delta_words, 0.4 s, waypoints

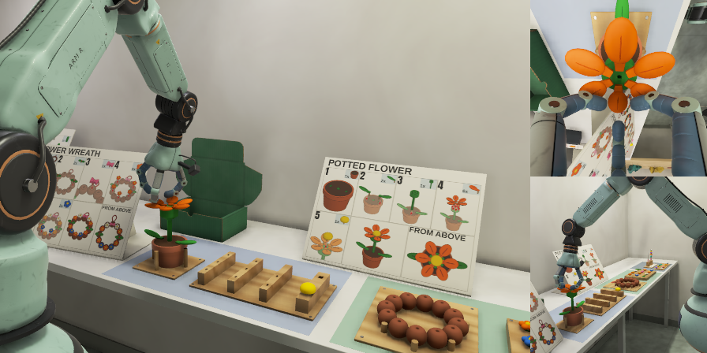R -268 287 1041, -25 96 15, -81 -12 -57, 36, tips 0 -26 132, 22 13 132, -23 13 132. Base. Camera 457, 1 21 98, 100 -3 0

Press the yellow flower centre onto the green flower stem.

R right 52 up 17 near 30 tipaway 1 cw 3 tipright 5 open 6t500497500i503502500m498501500 B500500500
